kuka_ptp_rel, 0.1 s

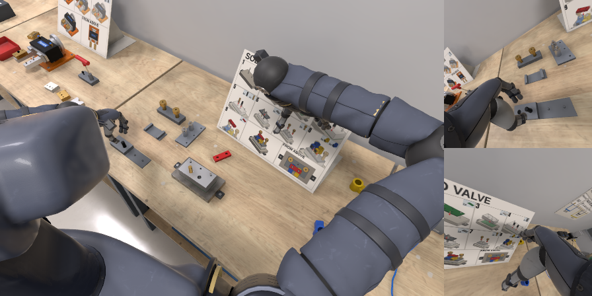R joints 113 42 -108 106 -106 103 -61, 542 -255 252, 0 0 -100, 50 -87 0, 96, tips 15 -12 123, 21 106 124, 4 106 125, -13 107 122, -28 104 102. L joints 89 69 -108 113 51 -48 57, 530 310 82, 0 0 -100, -100 8 0, 30, tips 15 -24 124, 24 -69 125, 6 -69 125, -10 -40 66, -21 -39 59. Torso joints 757. Base. Camera 22 -191 799, 59 16 -79, 23 -97 -3

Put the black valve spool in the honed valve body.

R: PTP_REL {A1 0.02, A2 -0.02, A3 0.01, A4 0.04, A5 0.02, A6 0.04, A7 0.05}
L: PTP_REL {A1 -0.38, A2 -0.07, A3 -0.05, A4 -0.15, A5 -0.44, A6 0.29, A7 0.27}
L: GRIP(29.4)
